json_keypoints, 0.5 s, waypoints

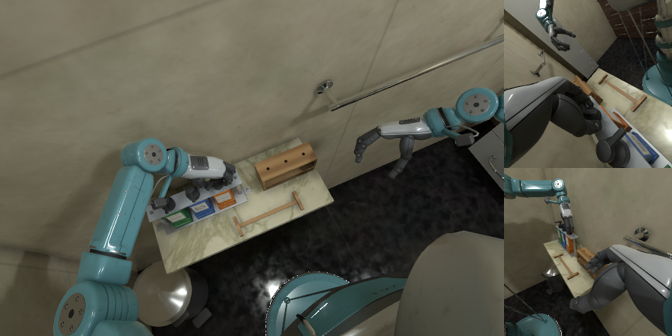R 344 -235 191, -34 55 -77, 85 52 0, 66, tips 15 6 124, 21 87 125, 4 88 125. L 496 122 152, 2 -1 -100, 21 98 -1, 31, tips 16 -24 124, 21 -70 125, 4 -70 125. Base. Camera 192 111 859, 39 -11 -92, -44 -90 -7
{"right": {"points": [384.7, -300.7, 282.8, 307.2, -257.8, 191.1, 380.8, -212.5, 190.7], "thumb": [14.9, 6.1, 124.4], "index": [21.4, 87.3, 125.3], "middle": [4.0, 87.7, 125.1]}, "left": {"points": [494.3, 123.8, 271.6, 501.9, 147.2, 151.4, 491.1, 97.2, 151.9], "thumb": [15.9, -24.0, 124.5], "index": [21.3, -69.7, 125.1], "middle": [4.1, -70.5, 125.3]}, "base": [0.0, 0.0, 0.000]}

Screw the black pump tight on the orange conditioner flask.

{"right": {"points": [384.7, -300.6, 282.9, 307.1, -257.8, 191.2, 380.7, -212.5, 190.8], "thumb": [14.9, 5.9, 124.3], "index": [21.3, 87.1, 125.2], "middle": [4.0, 87.9, 125.1]}, "left": {"points": [481.7, 143.7, 323.7, 485.4, 148.8, 199.8, 500.0, 88.7, 214.0], "thumb": [14.8, -17.8, 124.4], "index": [21.3, -75.7, 125.1], "middle": [4.1, -76.2, 125.2]}, "base": [0.2, 0.2, 0.000]}
